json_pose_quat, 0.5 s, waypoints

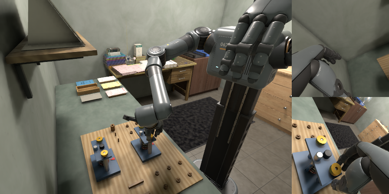R 522 -129 148, 0 0 -100, -92 -40 0, 32, tips 17 23 123, 26 73 125, 6 70 125, -13 40 67. L 578 180 587, 0 0 -100, -100 -1 0, 96, tips 17 13 122, 29 -106 123, 6 -107 125, -18 -107 121. Base. Camera 917 282 674, -57 -66 -48, -76 65 1
{"right": {"position": [0.522, -0.129, 0.148], "rotation": [0.001, -0.838, 0.546, 0.000], "gripper": 0.032, "thumb": [0.017, 0.023, 0.123], "index": [0.026, 0.073, 0.125], "middle": [0.006, 0.070, 0.125], "ring": [-0.013, 0.040, 0.067]}, "left": {"position": [0.578, 0.180, 0.587], "rotation": [0.002, 0.709, -0.705, -0.001], "gripper": 0.096, "thumb": [0.017, 0.013, 0.122], "index": [0.029, -0.106, 0.123], "middle": [0.006, -0.107, 0.125], "ring": [-0.018, -0.107, 0.121]}, "base": [0.000, 0.000, 0.000]}

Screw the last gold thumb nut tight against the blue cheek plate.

{"right": {"position": [0.521, -0.140, 0.151], "rotation": [0.002, -0.836, 0.549, -0.004], "gripper": 0.028, "index": [0.025, 0.065, 0.124]}, "left": {"position": [0.580, 0.180, 0.586]}}
